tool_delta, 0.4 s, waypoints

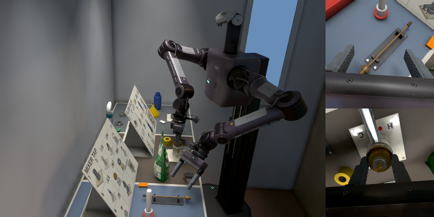R 117 758 1266, 0 100 0, -22 0 -97, 40. L 111 752 935, -56 70 -44, -62 0 79, 90. Base. Camera 860, 2 41 91, 100 -4 0

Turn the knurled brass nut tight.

R500500500500501591495 L500500500499500500500 B500500500
